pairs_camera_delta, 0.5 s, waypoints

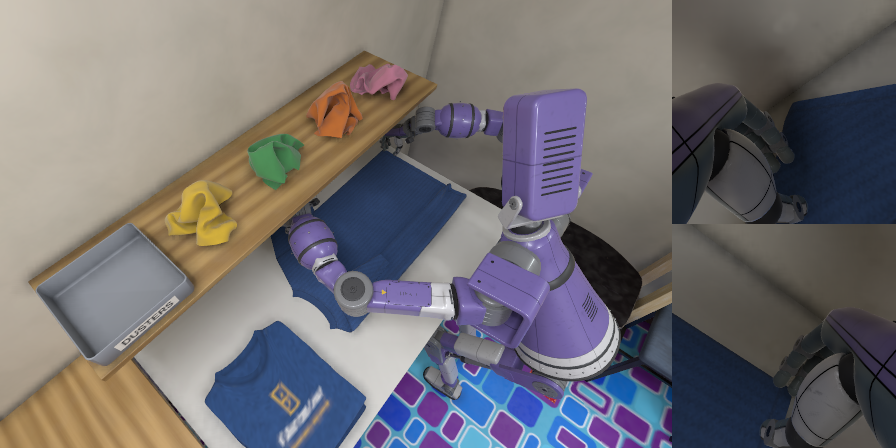R 214 -292 1402, -1 56 83, -76 -54 36, 31, tips 15 24 124, 21 69 125, 4 70 125, -13 70 122. L -182 10 1202, 0 56 83, 76 54 -36, 31, tips 15 -24 124, 21 -70 125, 4 -69 125, -13 -70 122. Base. Camera 1826, 0 -56 -83

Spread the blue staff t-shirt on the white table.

R: position x=-7 y=+3 z=+29 rotation rx=+0.1 ry=+0.0 rz=+0.2 grip=+1 thumb thumb_x=+0 thumb_y=-1 thumb_z=+0 index index_x=+0 index_y=+1 index_z=+0 middle middle_x=+0 middle_y=+0 middle_z=+0 ring ring_x=+0 ring_y=-1 ring_z=+0 | L: position x=-10 y=+2 z=+30 rotation rx=+0.0 ry=+0.0 rz=+0.2 grip=-1 thumb thumb_x=+0 thumb_y=+1 thumb_z=+0 index index_x=+0 index_y=-1 index_z=+0 middle middle_x=+0 middle_y=+0 middle_z=+0 ring ring_x=+0 ring_y=+0 ring_z=+0 | base forward=+0 left=+0 turn_left=+0.0
